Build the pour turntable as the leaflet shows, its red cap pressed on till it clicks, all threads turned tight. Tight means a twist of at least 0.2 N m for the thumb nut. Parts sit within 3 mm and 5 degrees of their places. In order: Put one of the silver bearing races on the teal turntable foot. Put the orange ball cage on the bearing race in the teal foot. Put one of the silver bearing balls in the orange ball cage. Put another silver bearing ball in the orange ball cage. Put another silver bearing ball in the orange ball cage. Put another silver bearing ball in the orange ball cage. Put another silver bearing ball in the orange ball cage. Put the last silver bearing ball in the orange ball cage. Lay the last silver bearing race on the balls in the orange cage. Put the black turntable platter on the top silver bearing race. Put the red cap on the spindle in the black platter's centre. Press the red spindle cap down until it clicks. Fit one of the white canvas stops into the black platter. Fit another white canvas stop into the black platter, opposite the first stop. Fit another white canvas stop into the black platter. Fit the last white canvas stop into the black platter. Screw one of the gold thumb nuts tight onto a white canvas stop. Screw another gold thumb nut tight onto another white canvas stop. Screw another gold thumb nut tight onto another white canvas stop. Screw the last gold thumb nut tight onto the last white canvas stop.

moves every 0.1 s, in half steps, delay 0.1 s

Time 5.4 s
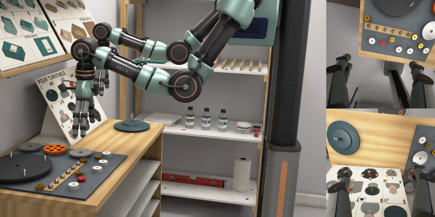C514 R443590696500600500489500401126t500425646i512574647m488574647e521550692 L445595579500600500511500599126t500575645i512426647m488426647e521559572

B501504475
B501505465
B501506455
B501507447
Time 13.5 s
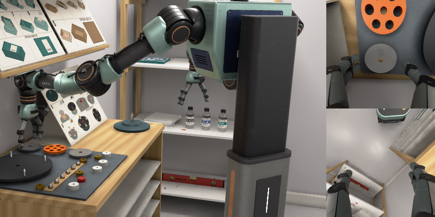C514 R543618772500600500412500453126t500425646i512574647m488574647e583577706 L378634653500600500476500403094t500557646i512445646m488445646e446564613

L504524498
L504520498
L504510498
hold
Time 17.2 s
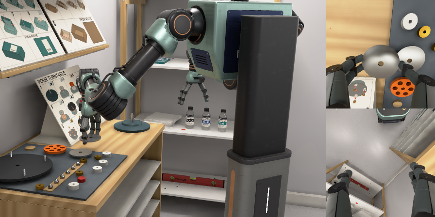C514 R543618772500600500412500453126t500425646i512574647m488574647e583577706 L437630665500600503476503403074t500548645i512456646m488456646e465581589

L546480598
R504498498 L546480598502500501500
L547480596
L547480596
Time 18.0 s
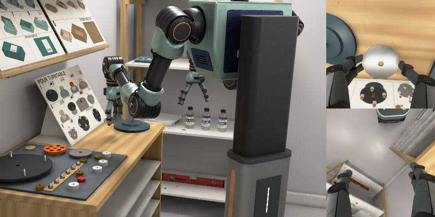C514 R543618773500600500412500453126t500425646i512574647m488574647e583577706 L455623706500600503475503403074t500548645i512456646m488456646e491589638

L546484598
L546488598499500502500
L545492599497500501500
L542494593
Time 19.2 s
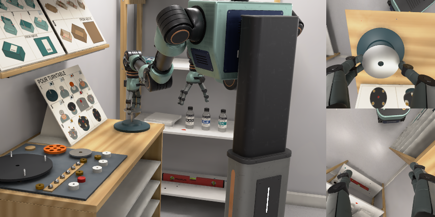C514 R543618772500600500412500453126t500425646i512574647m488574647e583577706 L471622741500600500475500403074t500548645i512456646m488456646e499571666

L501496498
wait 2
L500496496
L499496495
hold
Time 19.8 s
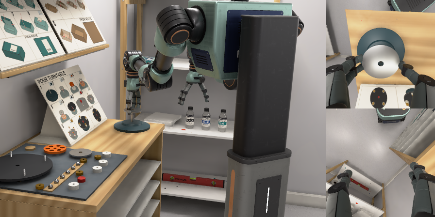C514 R543618773500600500412500453126t500425646i512574647m488574647e583577706 L471622741500600500475500403074t500548645i512456646m488456646e499572666

hold
hold
L499506497
L498516499
L498520499
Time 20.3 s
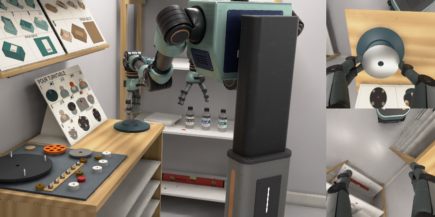C514 R543618773500600500412500453126t500425646i512574647m488574647e583577706 L470624741500600500475500403074t500548645i512456646m488456646e499572666

L500518500
L501524498
L502530497
L502532497
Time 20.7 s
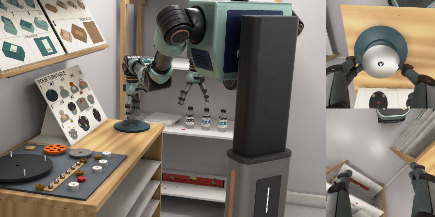C514 R543618773500600500412500453126t500425646i512574647m488574647e583577706 L470629741500600500476500403074t500548645i512456646m488456646e498572666

L502528497
L501516498
L501504498
L500498496
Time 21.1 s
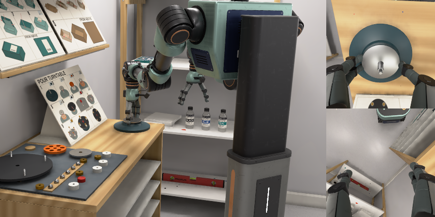C514 R543618773500600500412500453126t500425646i512574647m488574647e583577706 L470634741500600500475500403074t500548645i512456646m488456646e498572666

hold
Lt500478498i500518498m500517498
Lt500492500i500506500m500506500
Lt500501500i500499500m500499500
L501496498t500502500i500498500m500498500
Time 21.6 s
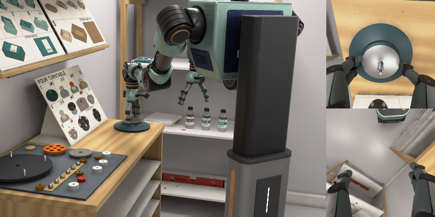C514 R543618772500600500412500453126t500425646i512574647m488574647e583577706 L470635741500600500475500403077t500549645i512455646m488455646e498572666

L501490498t500503500i500497500m500497500
L501472498t500504500i500496500m500496500
L502456497t500507500i500491500m500490500
L502440497502500501500
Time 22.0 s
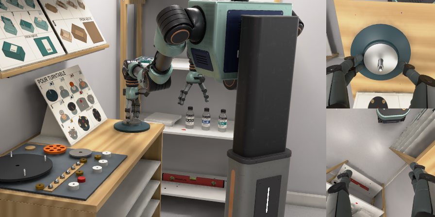C514 R543618773500600500412500453126t500425646i512574647m488574647e583577706 L470630741500600500475500403086t500554645i512450646m488450646e498572666

L499434490t500503500m500494500
L490452471
L480476448503500499500
L467496422
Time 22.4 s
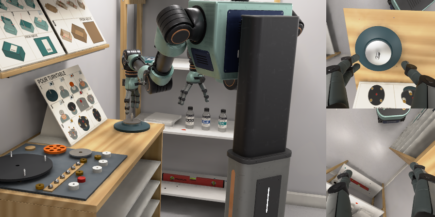C514 R543618773500600500412500453126t500425646i512574647m488574647e583577706 L468620736500600502475502403094t500556645i512445646m488445646e499576662

L458502403
L454504393500500500500
L456506394
L456510394500500500500
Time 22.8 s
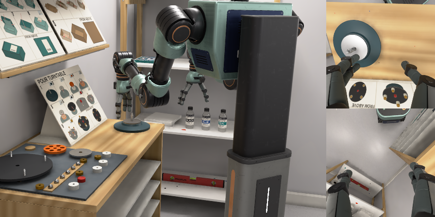C514 R543618772500600500412500453126t500425646i512574647m488574647e583577706 L459621715500600503475503403094t500556645i512445646m488445646e494587646

L457512397
L455514392
L456514394
L458514395
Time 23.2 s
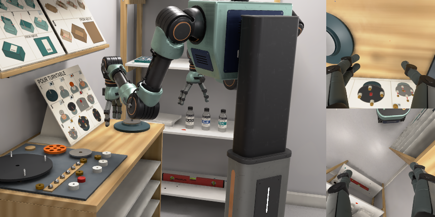C514 R543618772500600500412500453126t500425646i512574647m488574647e583577706 L450624693500600503475503403094t500556645i512445646m488445646e484591624

L457514397
L457514397
L457514397
L457514397498498499500
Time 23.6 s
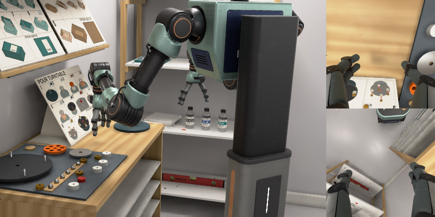C514 R543618772500600500412500453126t500425646i512574647m488574647e583577706 L440628672500600503476503403094t500556645i512445646m488445646e470586598

L456514394
L454512398497500501500
L451512403
L436510420
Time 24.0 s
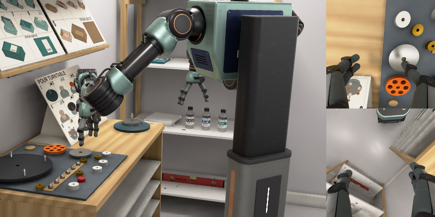C514 R543618772500600500412500453126t500425646i512574647m488574647e583577706 L430631651500600501476501403094t500556645i512445646m488445646e456565575

L419508444498500499500
L404504477
L400502500
L420500513499500502500
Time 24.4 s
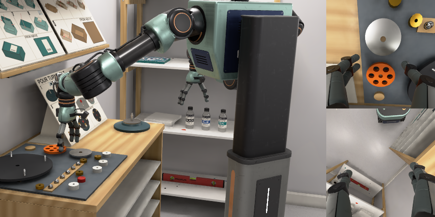C514 R543618772500600500412500453126t500425646i512574647m488574647e583577706 L411633644501600501476501403094t500556645i512445646m488445646e451559576

L448498513
L475496506
hold
hold
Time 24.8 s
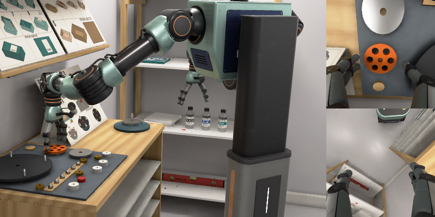C514 R543618772500600500412500453126t500425646i512574647m488574647e583577706 L403633646500600500476500403094t500556645i512445646m488445646e451563582

hold
hold
hold
L503498502
L505498503
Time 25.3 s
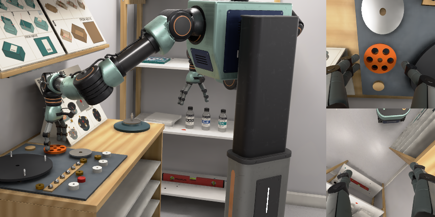C514 R543618772500600500412500453126t500425646i512574647m488574647e583577706 L403633646500600500476500403094t500556645i512445646m488445646e451564582

hold
hold
hold
L502508497
L502520497
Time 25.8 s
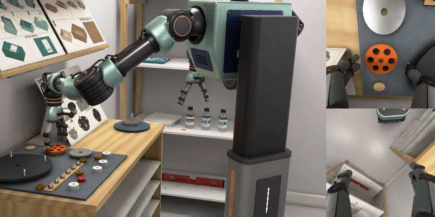C514 R543618772500600500412500453126t500425646i512574647m488574647e583577706 L404633647500600500476500403094t500556645i512445646m488445646e451564583

L501524498
L503520499
L503510499500500500500
hold
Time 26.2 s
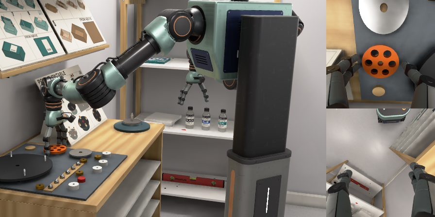C514 R543618772500600500412500453126t500425646i512574647m488574647e583577706 L404638646500600500476500403094t500556645i512445646m488445646e453567584

hold
hold
hold
L501496498
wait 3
Lt500491500i500506500m500506500
hold
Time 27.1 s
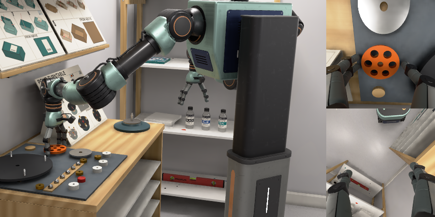C514 R543618772500600500412500453126t500425646i512574647m488574647e583577706 L403638646500600500476500403092t500555645i512446646m488445646e453567585

Lt500493500i500506500
Lt500499500i500506500m500506500
Li500506500m500505500
Lt500505500i500501500m500506500
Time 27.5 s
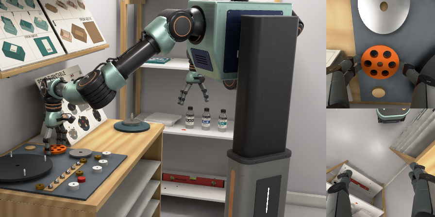C514 R543618772500600500412500453126t500425646i512574647m488574647e583577706 L403638646500600500476500403080t500550645i512452646m488452646e453567585

Lt500501500i500501500m500501500
Lt500489500i500508500m500507500
Lt500478498i500516499m500515499
Lt500471497i500522498m500522498
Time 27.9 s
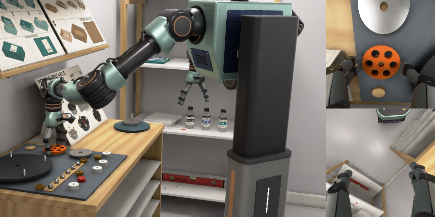C514 R543618772500600500412500453126t500425646i512574647m488574647e583577706 L403638646500600500476500403077t500549645i512454646m488454646e453567585

L504488498t500474497
L509472496t500471496i500524497m500524497
L523468493
L548476487
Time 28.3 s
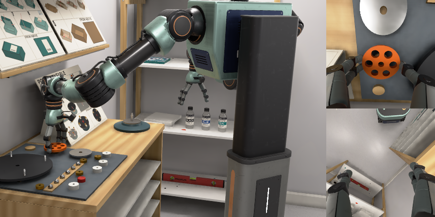C514 R543618772500600500412500453126t500425646i512574647m488574647e583577706 L405634646500600500476500403076t500549645i512455646m488455646e452564581

L575484487
L599488490
L605490512503500499500
L595488543
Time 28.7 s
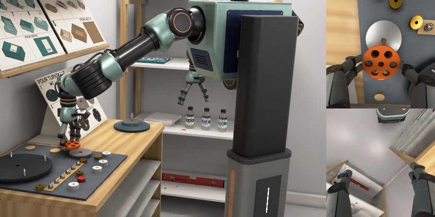C514 R543618772500600500412500453126t500425646i512574647m488574647e583577706 L423632645499600501476501403076t500549645i512455646m488455646e451557572

L575484573
L560482594503500499500
L550482603
L548482603
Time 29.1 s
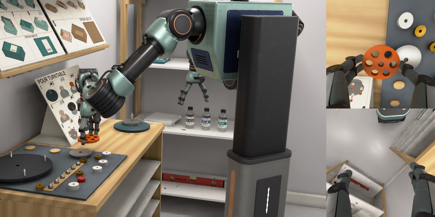C514 R543618772500600500412500453126t500425646i512574647m488574647e583577706 L436629663500600503476502403076t500549645i512455646m488455646e464579587

L549480604501500498500
L551480605
L549480602502500501500
L548480603
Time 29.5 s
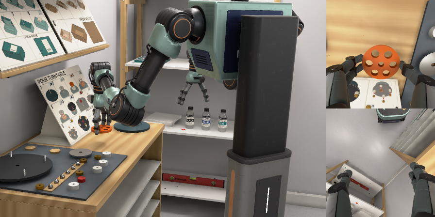C514 R543618772500600500412500453126t500425646i512574647m488574647e583577706 L446626684501600503476503403076t500549645i512455646m488455646e478591614

L549480604
L548482603
L548482603499500502500
L548484603
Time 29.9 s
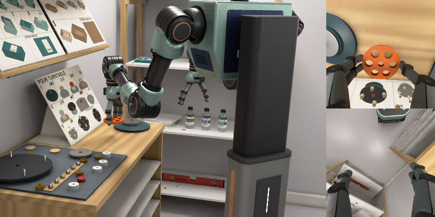C514 R543618773500600500412500453126t500425646i512574647m488574647e583577706 L455623707500600503476503403076t500549645i512455646m488455646e491589638

L548488603497500501500
L546492602
L544494601
L545496597499500502500
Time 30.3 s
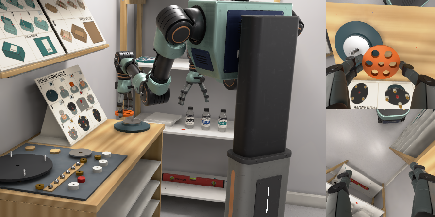C514 R543618773500600500412500453126t500425646i512574647m488574647e583577706 L465621729500600501476501403076t500549645i512455646m488455646e498580657

L536498575
L524502549
L512504523
hold
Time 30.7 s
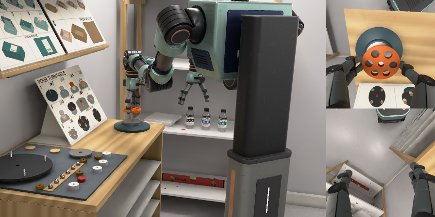C514 R543618773500600500412500453126t500425646i512574647m488574647e583577706 L470622741500600500476500403076t500549645i512455646m488455646e499572666

hold
hold
hold
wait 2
L499498497
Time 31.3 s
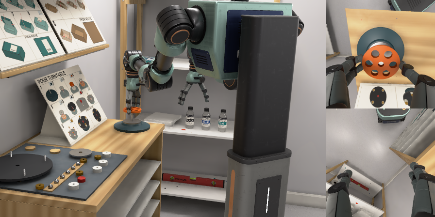C514 R543618773500600500412500453126t500425646i512574647m488574647e583577706 L470622741500600500476500403076t500549645i512455646m488455646e499572666

hold
L499498497
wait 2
L501506498
L503516499
L503520499
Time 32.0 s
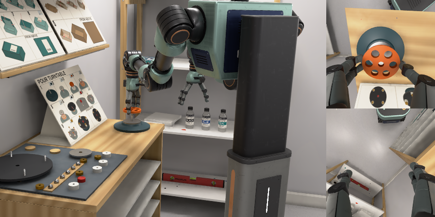C514 R543618773500600500412500453126t500425646i512574647m488574647e583577706 L470623741500600500476500403076t500549645i512455646m488455646e499572666

L501520498
L499524497500500500500
L499530497
L501532498
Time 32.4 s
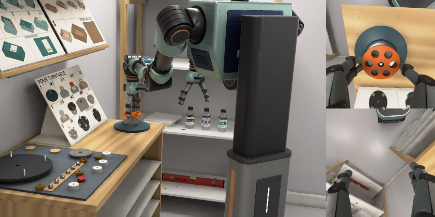C514 R543618773500600500412500453126t500425646i512574647m488574647e583577706 L470629741500600500476500403076t500549645i512455646m488455646e499572666

L502528497
L502518497
hold
hold
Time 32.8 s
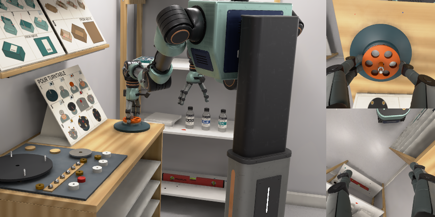C514 R543618773500600500412500453126t500425646i512574647m488574647e583577706 L470634741500600500476500403076t500549645i512455646m488455646e498572666

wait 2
Lt500474498i500520499m500520499
Lt500488502i500507502m500508502
Lt500506505i500490504m500490504
Lt500521502i500475501m500475501
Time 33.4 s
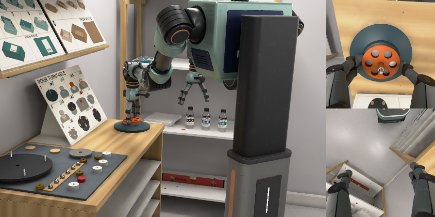C514 R543618772500600500412500453126t500425646i512574647m488574647e583577706 L470633741500600500476500403079t500549648i512453648m488453649e498572666

Lt500523499i500477499m500477499
hold
Lt500510497i500491497m500491497
Lt500506498m500494498
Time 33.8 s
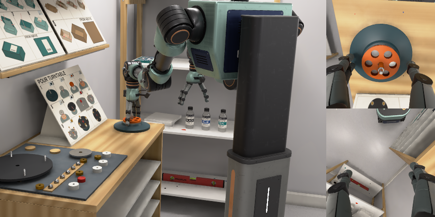C514 R543618773500600500412500453126t500425646i512574647m488574647e583577706 L470634741500600500476500403124t500572647i512430648m488431648e498572666

Lt500505498
L502492497t500492500i500508500m500508500
L501480498t500488500i500512500m500512500
L501462498t500488500i500512500m500511500
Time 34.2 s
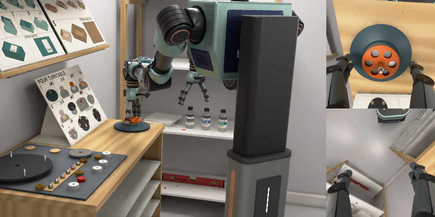C514 R543618773500600500412500453126t500425646i512574647m488574647e583577706 L470632741500600500476500403116t500568646i512435647m488435647e499572666

L499444497t500491499i500511499m500510499
L500442496t500493500i500511500m500511500
L501452498t500494500i500512500m500511500
L501472498t500494500i500512499m500512500
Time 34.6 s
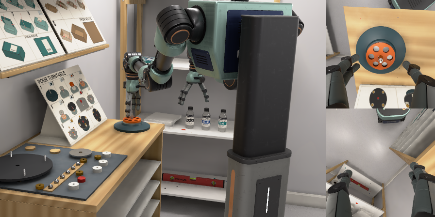C514 R543618772500600500412500453126t500425646i512574647m488574647e583577706 L470622741500600500476500403093t500558646i512448647m488447647e499571666

L501488498t500493500i500512495m500511496
Lt500492500i500512490m500511492
Lt500492499i500513485m500513485
Lt500491497i500511489m500512488
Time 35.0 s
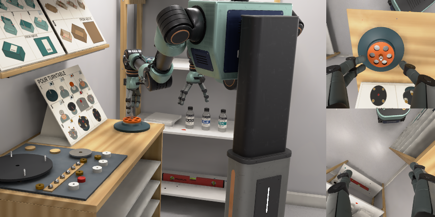C514 R543618773500600500412500453126t500425646i512574647m488574647e583577706 L470621741500600500476500403068t500549646i512465637m488463639e499571667

Lt500491493i500510493m500511491
Lt500491490i500510498m500510497 B501499500
Lt500487486i500512499m500510499 B506493502
Lt500489490i500505500m500505500 B515481506
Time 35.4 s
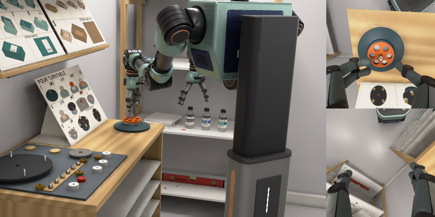C514 R543617773500600500412500453126t500425646i512574647m488574647e583577707 L470621741500600500476500403042t500536636i512477631m488476631e499571668

Lt500491494i500505500m500505500 B524468510
Lt500494498m500504500 B531459511
Lt500495500m500504500 B533457512
Lt500493500 B530462511
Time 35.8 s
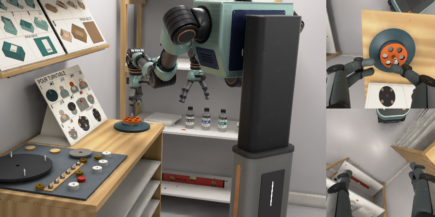C514 R547618790500600500413500450126t500425646i512574647m488574647e589577725 L475621757500600500479500402027t500526629i512482631m488481631e506571683

Lt500494500i500501500 B522472508
Lt500495500 B512485504
Lt500500499i500501500m500501500
Lt500498499i500503499m500503499
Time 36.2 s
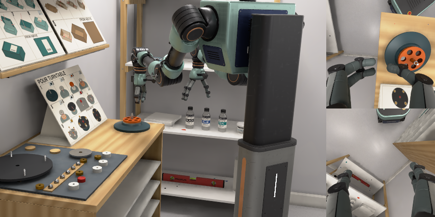C514 R548618799500600500414500449126t500425646i512574647m488574647e591578733 L477621764500600500481500402021t500521629i512483631m488482631e509572690

Lt500501500i500501500m500501500
Lt500498501i500499500m500499500
hold
hold
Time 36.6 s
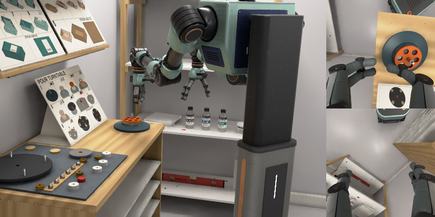C514 R548618798500600500414500449126t500425646i512574647m488574647e591577733 L476621763500600500481500402019t500520630i512483630m488483630e509571690

Lt500499500
hold
hold
hold
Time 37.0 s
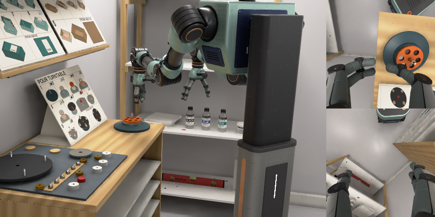C514 R548617798500600500414500449126t500425646i512574647m488574647e591577733 L476621763500600500481500402019t500519630i512482630m488482631e509571690

R501498498 L501496498
R502488501e500486504 L500488500e496486502
R501472498e500472504 L501474498e496470502
R501458498e500458504 L502458497e496456502
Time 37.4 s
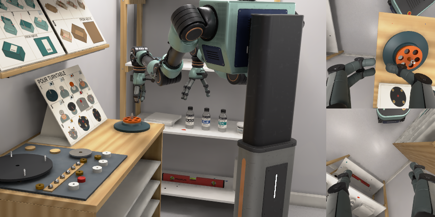C514 R548615799500600500414500449126t500425646i512574647m488574647e591575733 L476618764500600500481500402019t500519630i512482630m488482631e509569691

R500448496e498452503 L502446497e498452503
R502442497e497450505 L502442497e497450505
R501450498e498454503 L501452498e495452504
R501456498e500454504 L501456498e496454502
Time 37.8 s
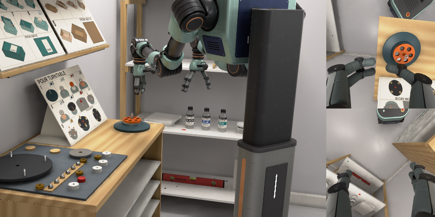C514 R548604798500600500414500449126t500425646i512574647m488574647e590566734 L477608763500600500481500402019t500519630i512482630m488482631e509560691

R501456498e500454504 L499456497e496454502
R501454498e500452504 L499454497e496452502
R501456498e500452504 L502456497e496452502
R502456497e500452504 L502456497e496452502
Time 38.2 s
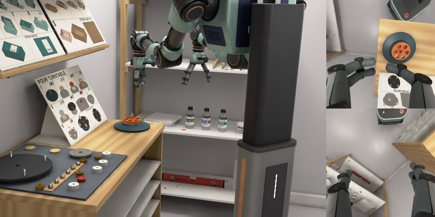C514 R548596798500600500414500449126t500425646i512574647m488574647e591557734 L476599763500600500481500402019t500519630i512482630m488482631e509551691

R502456497e500454504 L502456497e496452502
R501462498e501454503 L501462498e496452502
R501474498e501462503 L501474498e496460502
hold
